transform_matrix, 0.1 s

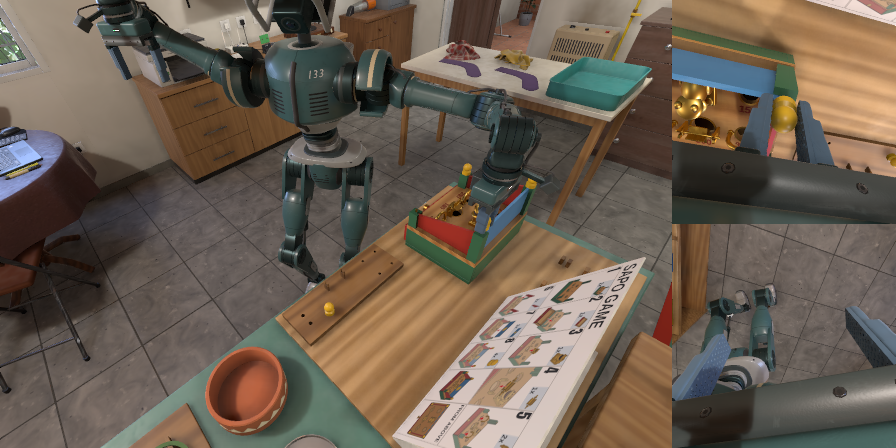R 328 -318 444, 0 0 -100, 0 -100 0, 110. L 424 536 203, 0 1 -100, 87 -50 0, 22. Base. Camera 1014 422 712, -69 -26 -68, -30 95 -7
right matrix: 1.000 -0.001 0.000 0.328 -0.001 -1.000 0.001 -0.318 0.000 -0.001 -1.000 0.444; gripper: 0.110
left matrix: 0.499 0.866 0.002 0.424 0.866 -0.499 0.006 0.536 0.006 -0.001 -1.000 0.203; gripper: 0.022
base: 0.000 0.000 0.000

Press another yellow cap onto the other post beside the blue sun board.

right matrix: 1.000 -0.001 0.000 0.329 -0.001 -1.000 0.000 -0.318 0.000 0.000 -1.000 0.444
left matrix: 0.499 0.866 0.003 0.424 0.866 -0.499 0.006 0.536 0.007 -0.001 -1.000 0.192; gripper: 0.000
